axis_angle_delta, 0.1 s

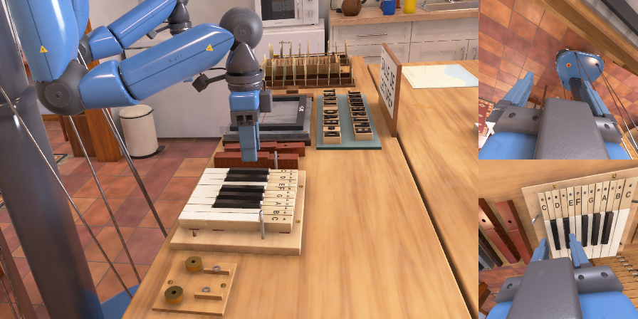R 387 -246 973, 0 -1 -100, -31 -95 1, 42. L 300 300 1010, 0 0 -100, 0 -100 0, 94. Base. Camera 267 -950 1294, 12 89 -43, 98 -17 -9

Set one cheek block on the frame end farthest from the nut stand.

right position: 1.6 5.0 0.0; rotation: 0.42 -0.26 0.87 1.1
base: 0.0 0.0 0.0
